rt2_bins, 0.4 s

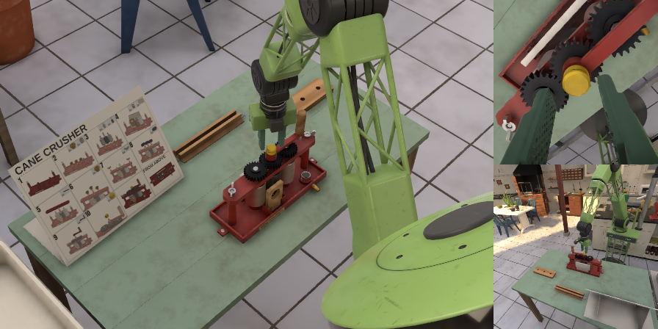R 711 -145 212, 0 -1 -100, -32 -95 0, 40. Base. Camera -271 593 1499, 55 -37 -74, -55 -83 1

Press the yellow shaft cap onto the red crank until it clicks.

0 128 128 193 128 128 128 108 128 128 128
